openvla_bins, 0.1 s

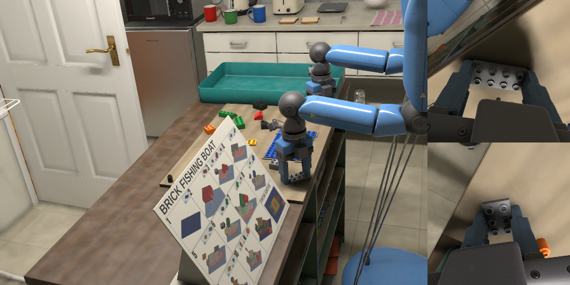R 387 -108 1777, 11 88 46, -92 27 -28, 31. L 236 96 1426, 11 88 47, -91 28 -31, 63. Base. Camera 1657, -11 -88 -46

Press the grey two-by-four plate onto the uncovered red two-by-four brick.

127 123 125 128 128 128 1 128 119 129 129 133 131 144 128 128 128
